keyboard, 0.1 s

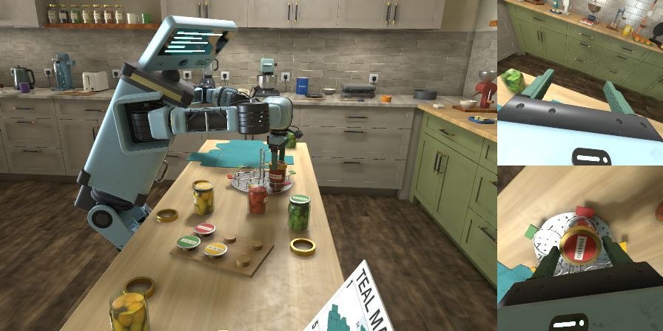R 122 442 1329, 0 100 1, -39 1 -92, 81. L 150 303 1688, 95 27 13, 13 1 -99, 94. Base. Camera 553, 0 32 95, 100 -1 0

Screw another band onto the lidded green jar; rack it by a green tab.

R> r8 q1
